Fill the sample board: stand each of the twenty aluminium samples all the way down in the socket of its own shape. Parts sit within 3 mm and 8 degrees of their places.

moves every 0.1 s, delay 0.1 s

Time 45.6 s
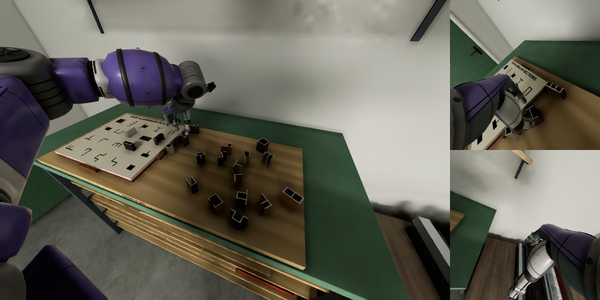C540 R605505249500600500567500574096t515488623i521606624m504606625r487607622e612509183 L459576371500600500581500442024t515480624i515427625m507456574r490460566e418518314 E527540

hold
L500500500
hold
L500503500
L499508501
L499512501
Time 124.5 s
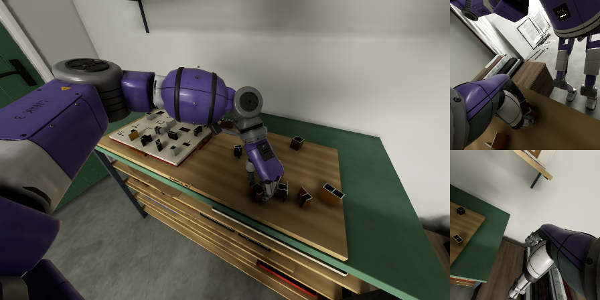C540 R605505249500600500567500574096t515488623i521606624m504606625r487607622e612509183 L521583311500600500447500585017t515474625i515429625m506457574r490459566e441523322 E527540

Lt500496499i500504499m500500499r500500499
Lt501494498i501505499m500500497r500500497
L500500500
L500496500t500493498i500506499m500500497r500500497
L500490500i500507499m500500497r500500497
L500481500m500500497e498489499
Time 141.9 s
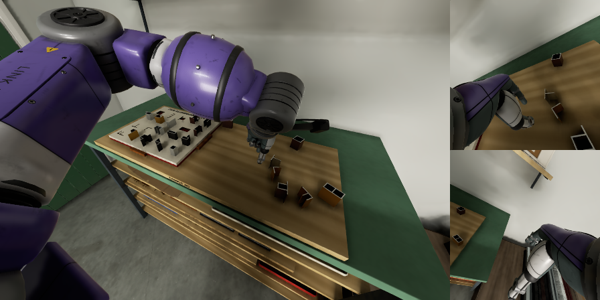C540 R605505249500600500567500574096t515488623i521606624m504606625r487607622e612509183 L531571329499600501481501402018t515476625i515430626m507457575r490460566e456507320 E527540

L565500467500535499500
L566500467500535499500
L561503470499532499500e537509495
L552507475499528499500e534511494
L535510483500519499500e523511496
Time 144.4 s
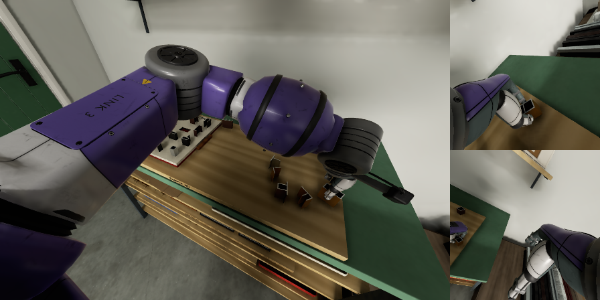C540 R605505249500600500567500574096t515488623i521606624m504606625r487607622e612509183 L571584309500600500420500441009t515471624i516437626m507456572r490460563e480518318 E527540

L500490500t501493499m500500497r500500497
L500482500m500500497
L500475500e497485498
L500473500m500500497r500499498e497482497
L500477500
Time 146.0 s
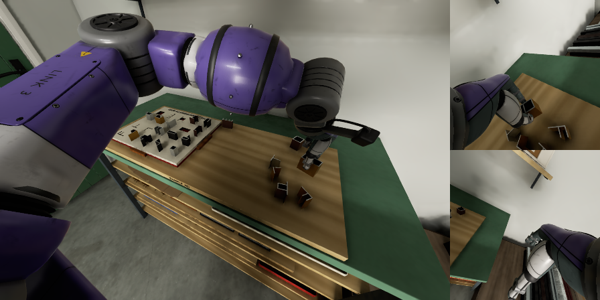C540 R605505249500600500567500574096t515488623i521606624m504606625r487607622e612509183 L549567325501600500425500434009t515471625i515437625m507456567r490459559e455509321 E527540

L442500542500493501500e443507498
L442500541500493501500e445508494
L441500542500493501500e447507490
L441500542500493501500e452509488
L441500542500493500500e456511486
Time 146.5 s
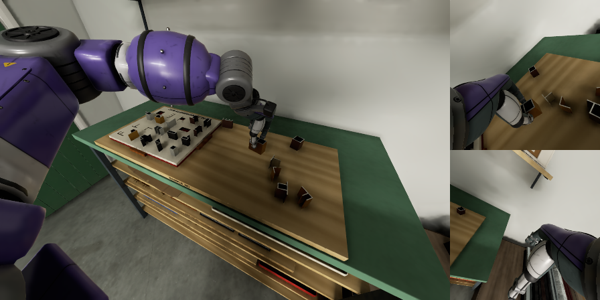C540 R605505249500600500567500574096t515488623i521606624m504606625r487607622e612509183 L519567346500600500434500425009t515471625i515437625m507456567r490459559e427513317 E527540

L440500543500493500500e459510484
L440500543500493501500
L441499542500493501500
L441500542500493501500
L442500542500493500500e482507489
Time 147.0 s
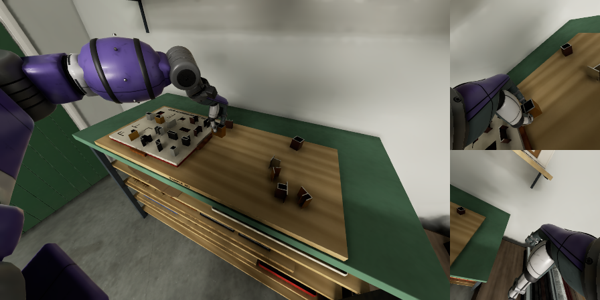C540 R605505249500600500567500574096t515488623i521606624m504606625r487607622e612509183 L488567368500600499443499418009t515471625i515437625m507456567r490459559e410519309 E527540

L442501542500493500500e487503491
L442501542500493500500
L444503540500493501500
L456512532501495501500
L468521523501496501500
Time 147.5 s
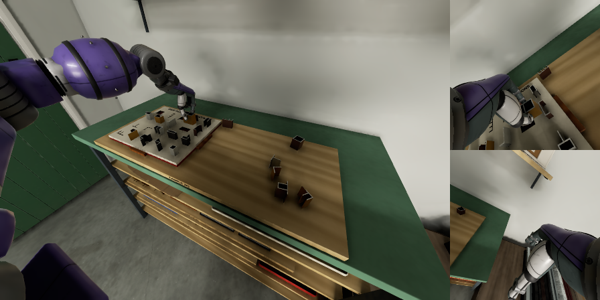C540 R605504249500600500567500574096t515488623i521606624m504606625r487607622e612509183 L460568388500600499453499412009t515471625i515437625m507456567r490459559e405521307 E527540

L484522512
L495518504
L500511500
L501505499
hold
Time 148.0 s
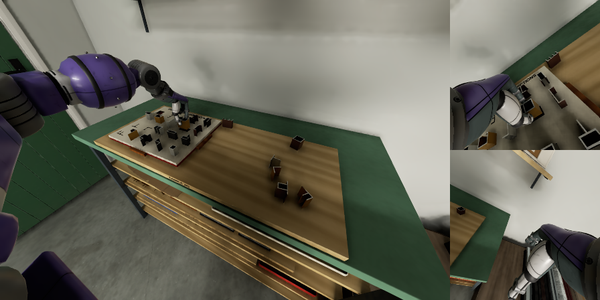C540 R605505249500600500567500574096t515488623i521606624m504606625r487607622e612509183 L455576391499600499455499411009t515471625i515437625m507456567r490459559e405524307 E527540

L500501500
hold
L500500500
hold
L500502500
L500504500499500500500
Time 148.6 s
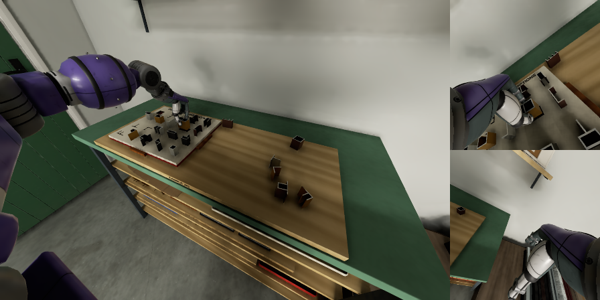C540 R605505249500600500567500574096t515488623i521606624m504606625r487607622e612509183 L455576391499600499455499411009t515471625i515437625m507456567r490459559e405524307 E527540

L500505500
L500504500
L500504500
L500504500
L500505500
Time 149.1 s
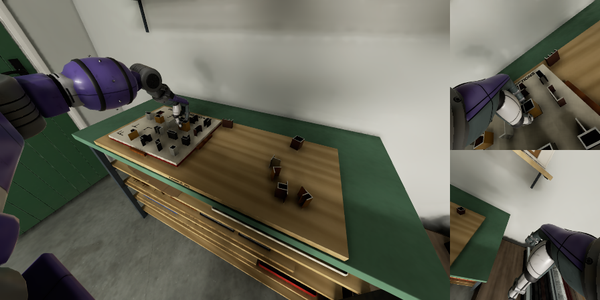C540 R605505249500600500567500574096t515488623i521606624m504606625r487607622e612509183 L455579391499600498455498411009t515471625i515437625m507456567r490459559e406525307 E527540

L500505500
L500505500
L500504500
L500503500
hold
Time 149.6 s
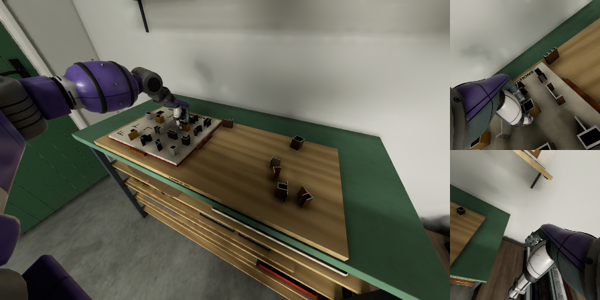C540 R605505249500600500567500574096t515488623i521606624m504606625r487607622e612509183 L455581391499600498455498411009t515471625i515437625m507456567r490459559e406525307 E527540

hold
L500501500t500495498i501505499
Lt500498500i500502500
Lt500501500i500499500
L500501500t500501500i500499500
Lt500502500i500498500
Lt500502500i500497500
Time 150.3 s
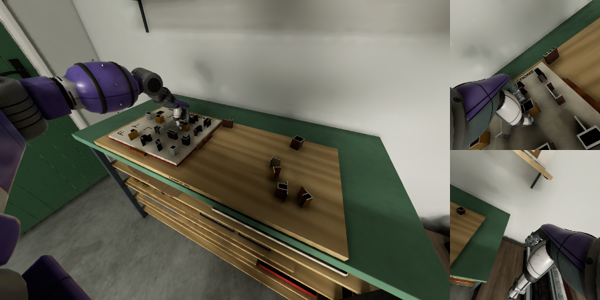C540 R605505249500600500567500574096t515488623i521606624m504606625r487607622e612509183 L455581391499600498455498411012t515473625i516435626m507456567r490459559e406525307 E527540

Lt500504500i500496500m500500501r500500501
L500496500t500503500m500501503r500501504
L500492500m500500505r500501505
L500484500501500499500m499500505r500501505e499494498
L500478500m499500502r500500503e499492498
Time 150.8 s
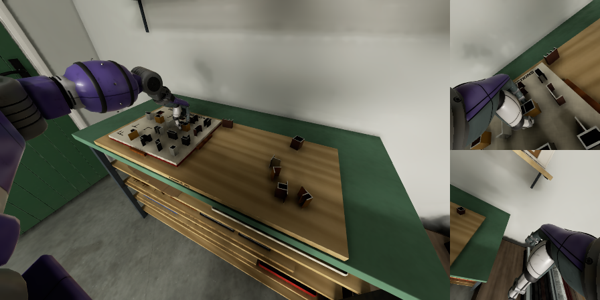C540 R605505249500600500567500574096t515488623i521606624m504606625r487607622e612509183 L455579391499600499455498411017t515476625i516431626m507457571r490460563e406525307 E527540

L500477500m500500502e499492498
L500482499501500500500i499500500m500500502r500500501e499495499
L500488500
hold
hold
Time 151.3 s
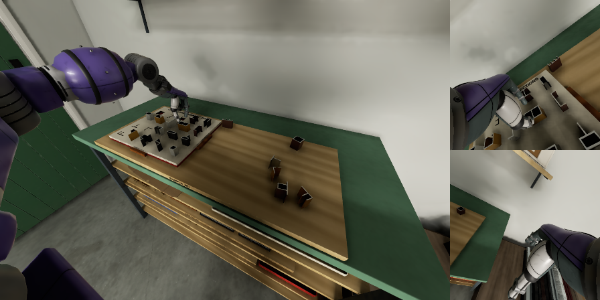C540 R605505249500600500567500574096t515488623i521606624m504606625r487607622e612509183 L455571391500600500455500411018t515476625i515431626m506457574r490460566e405522307 E527540

hold
B501501499
B502505494
B503511487
B505519478
B507526470
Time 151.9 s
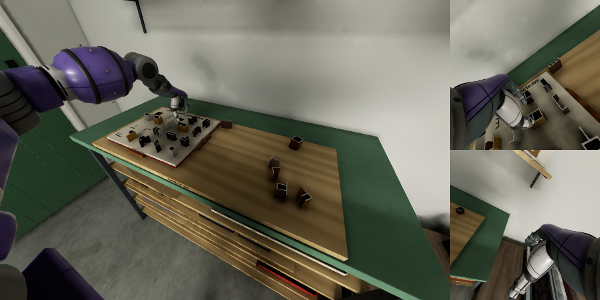C540 R605505249500600500567500574096t515488623i521606624m504606625r487607622e611509182 L455571392500600500455500411018t515476625i515431626m506457574r490460566e405522308 E527540

B509530465
B510533462
B510535459
B510535460
B509532462
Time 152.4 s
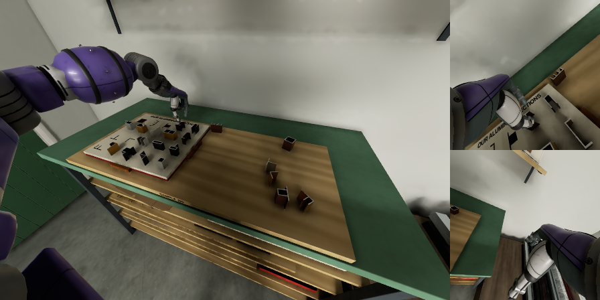C540 R605505249500600500567500574096t515488623i521606624m504606625r487607622e610509182 L455571391500600500455500411018t515476625i515431626m506457574r490460566e405522309 E527540

B508528467
B507523473
B505516481
B502509490
hold
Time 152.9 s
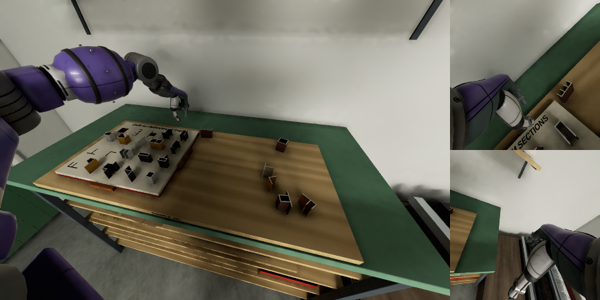C540 R605505249500600500567500574096t515488623i521606624m504606625r487607622e612509182 L455571391500600500455500411018t515476625i515431626m506457574r490460566e405522307 E527540

hold
hold
hold
hold
hold
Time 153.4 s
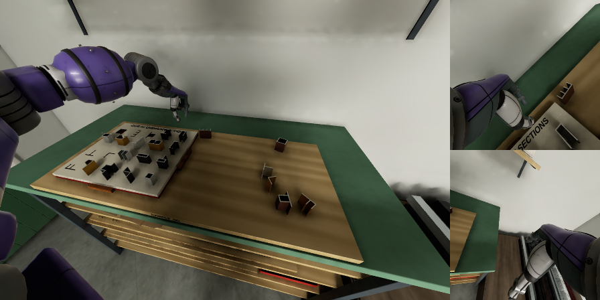C540 R605505249500600500567500574096t515488623i521606624m504606625r487607622e612509183 L455571391500600500455500411018t515476625i515431626m506457574r490460566e405522306 E527540

hold
L508500498t500501500i500498500
L518500495500501500500t500505500i500495500
L535500490
L550500486500502500500
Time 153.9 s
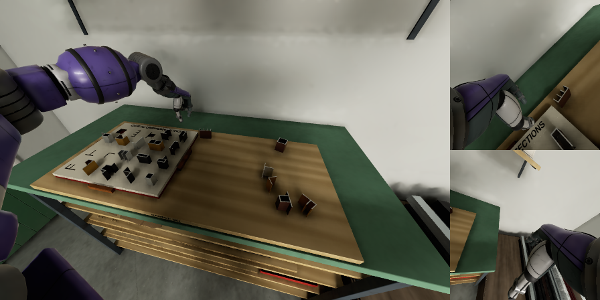C540 R605505249500600500567500574096t515488623i521606624m504606625r487607622e612509183 L462571390500600500454500411023t515480625i515427626m506457574r490460566e407522308 E527540

L563500482500503500500e522493514
L567500480500503500500e529490517
L570500479500503500500e535488518
L569500480500503500500
L569500480500503500500
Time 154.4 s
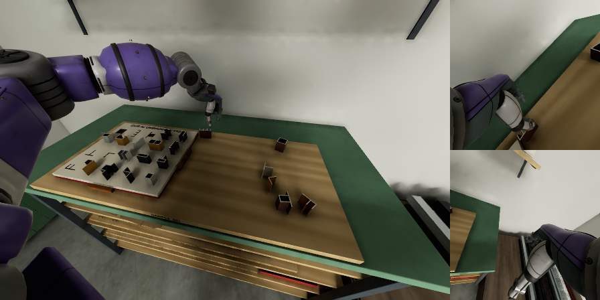C540 R605505249500600500567500574096t515488623i521606624m504606625r487607622e612509183 L496571380500600500450500414025t515481625i515426626m506457574r490460566e422517316 E527540

L571500480500503500500
L569500481500502500500e549493512
L570500480500503499500e554493510
L569500480500503499500e555494506
L566502480500503500500
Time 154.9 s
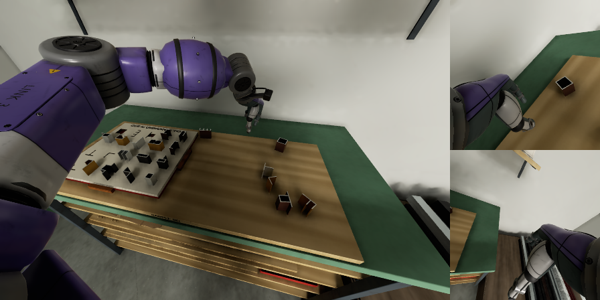C540 R605505249500600500567500574096t515488623i521606624m504606625r487607622e612509183 L532571370500600500446500416025t515481625i515426626m506457574r490460566e448515322 E527540

L559505483500502500500
L549509486500502500500
L530513492
L514512496
L503508499
